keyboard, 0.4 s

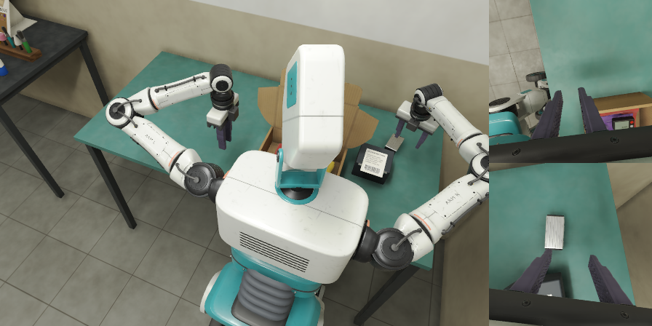R 602 901 850, 20 96 22, 74 0 -67, 68. L -60 840 778, 0 100 0, 41 0 91, 30. Base. Camera 1018, 0 77 63, 100 -1 0

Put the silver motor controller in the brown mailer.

R> d5 f27 w41 i1 q3 l1 z3
